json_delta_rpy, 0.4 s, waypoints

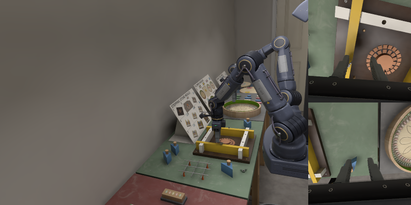R 392 -330 1017, 0 0 -100, -1 -100 0, 36. L 414 87 914, 0 0 -100, 10 -100 0, 47. Base. Camera 101 1275 1564, 49 -82 -30, -87 -48 -13

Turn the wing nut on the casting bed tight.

{"right": {"position": {"x": -0.2, "y": -0.6, "z": -0.2}, "rotation": {"roll": 0.1, "pitch": 0.0, "yaw": 0.0}}, "left": {"position": {"x": -29.6, "y": -13.9, "z": 0.8}, "rotation": {"roll": -0.2, "pitch": -0.2, "yaw": 0.9}}, "base": {"forward": 0.0, "left": -0.1, "turn_left": 0.0}}
